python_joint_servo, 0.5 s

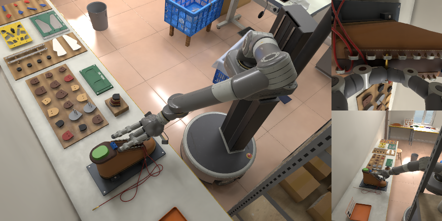R joints -70 59 -52 115 -14 -35 66, 697 262 141, 76 17 -63, 56 30 77, 0, tips 0 -11 158, 30 107 170, 0 8 161, -30 114 166. Torso joints 866. Base. Camera 701 771 1128, -16 -55 -82, -98 21 5
arm.servo_j([-1.217, 1.035, -0.909, 2.011, -0.243, -0.602, 1.146])
arm.gripper.move(0.000)
arm.move_thumb(0.000, -0.011, 0.158)
arm.move_index(0.030, 0.107, 0.170)
arm.move_middle(0.000, 0.008, 0.161)
arm.move_ring(-0.030, 0.114, 0.166)
torso.move(0.866)
base.move(0.000, 0.000, 0.000)

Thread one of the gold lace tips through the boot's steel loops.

arm.servo_j([-1.244, 1.059, -0.936, 2.019, -0.250, -0.675, 1.131])
arm.move_thumb(0.000, -0.009, 0.157)
arm.move_index(0.030, 0.106, 0.171)
arm.move_middle(0.000, 0.003, 0.158)
arm.move_ring(-0.030, 0.115, 0.166)
torso.move(0.865)
